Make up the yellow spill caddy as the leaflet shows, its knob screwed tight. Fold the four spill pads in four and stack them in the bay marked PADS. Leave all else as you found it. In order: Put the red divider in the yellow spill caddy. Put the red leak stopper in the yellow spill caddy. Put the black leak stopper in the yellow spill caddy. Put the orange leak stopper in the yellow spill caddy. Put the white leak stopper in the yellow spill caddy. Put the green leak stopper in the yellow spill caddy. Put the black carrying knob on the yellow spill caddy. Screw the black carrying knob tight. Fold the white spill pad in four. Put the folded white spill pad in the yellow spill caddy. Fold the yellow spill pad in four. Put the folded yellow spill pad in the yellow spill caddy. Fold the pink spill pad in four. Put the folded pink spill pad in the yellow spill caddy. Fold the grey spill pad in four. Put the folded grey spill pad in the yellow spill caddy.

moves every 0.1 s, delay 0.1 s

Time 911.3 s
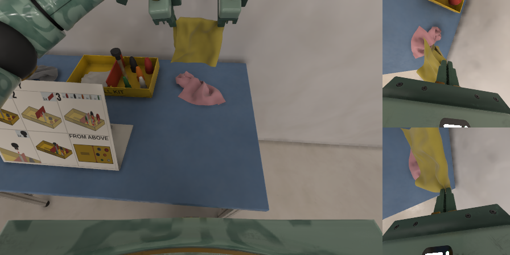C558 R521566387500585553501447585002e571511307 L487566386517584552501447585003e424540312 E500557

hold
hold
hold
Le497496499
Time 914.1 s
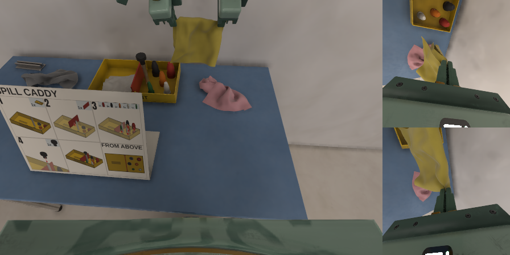C558 R521566387500585553501447585002e568511308 L487565385517583552501447585003e419517310 E500557

B519566500
B520567500
B520568500
B519567500
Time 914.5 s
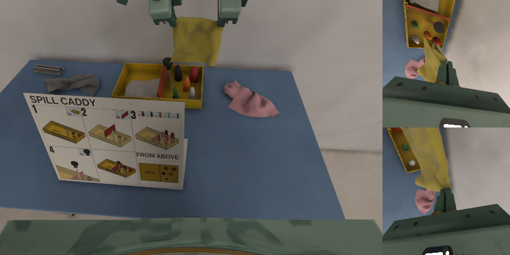C558 R521566387500585553501447585002e567511308 L487565385517583552501447585003e418517310 E500557

B519565500
B518562501
B517558501
B516554500
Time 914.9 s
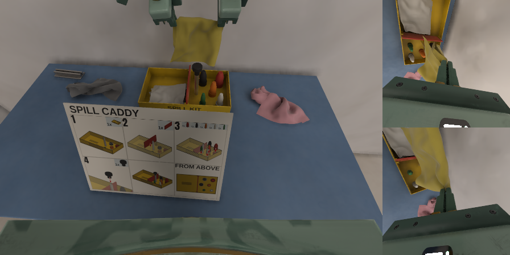C558 R521566387501585553501447585002e572511307 L487566385518583552501447585003e422517309 E500557

B514549500
B512542500
L502499498500500500500 B510535500
B508528500
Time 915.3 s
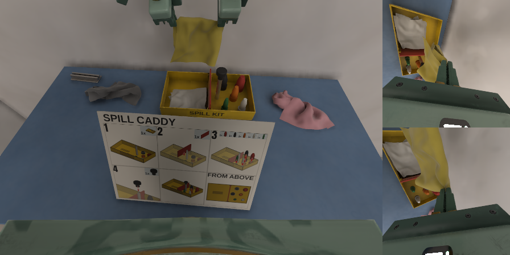C558 R521566387501585553501447585002e572511306 L487566385518584552501447585003e423517309 E500557

L502499499 B506520500
B504512500
hold
hold
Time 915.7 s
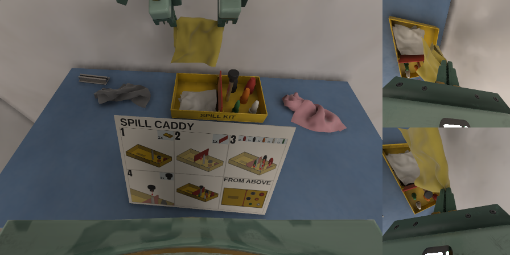C558 R521566387501585553501447585002e572511306 L487566385518584552501447585003e423517309 E500557

R502499499
hold
hold
hold
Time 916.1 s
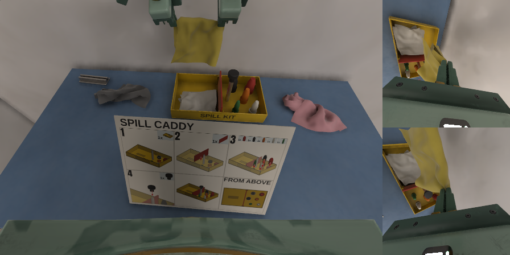C558 R521566387500585553501447585002e571511307 L487566385518584552501447585003e422517309 E500557

hold
hold
hold
hold
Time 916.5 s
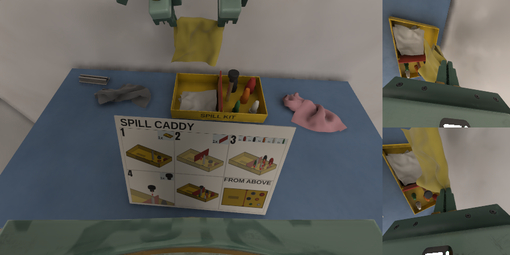C558 R521566387500585553501447585002e571511307 L487566385518584552501447585003e422517309 E500557

hold
hold
hold
hold
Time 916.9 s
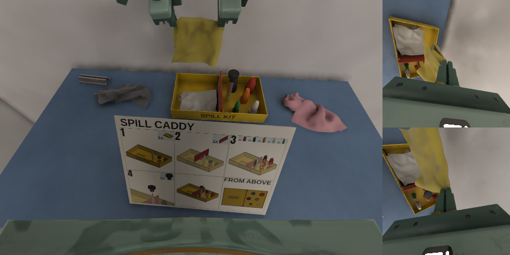C558 R521566387500585553501447585002e571511307 L487566385518584552501447585003e422517309 E500557

hold
hold
hold
hold
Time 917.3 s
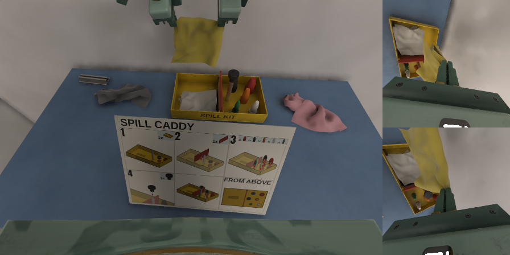C558 R521566387500585553501447585002e571511307 L487566385518584552501447585003e422517309 E500557

hold
hold
hold
R501504501500501499500 L501504502500501499500
